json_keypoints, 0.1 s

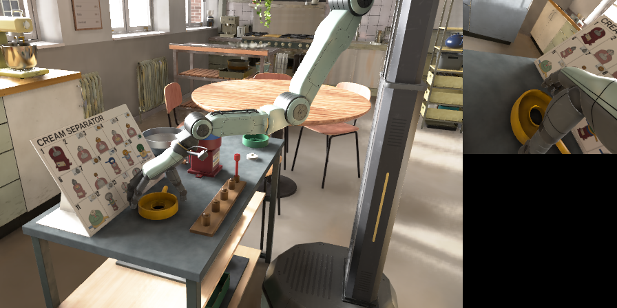R 556 482 42, 3 3 -100, 78 62 4, 115, tips 19 -20 143, 27 133 145, 5 133 146, -16 134 141. Base. Camera 64 1337 599, 27 -88 -38, -95 -30 3
{"arm": {"points": [551.4, 478.2, 161.5, 502.8, 439.3, 38.6, 608.2, 523.8, 44.6], "thumb": [19.3, -20.3, 143.2], "index": [27.1, 132.6, 144.9], "middle": [5.0, 133.1, 146.0], "ring": [-16.0, 133.6, 141.2]}, "base": [0.0, 0.0, 0.000]}

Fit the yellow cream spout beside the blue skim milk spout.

{"arm": {"points": [551.3, 478.2, 149.3, 502.9, 439.5, 26.3, 608.3, 523.9, 32.6], "thumb": [20.0, -20.1, 142.8], "ring": [-16.0, 134.2, 141.5]}, "base": [0.1, 0.0, 0.000]}
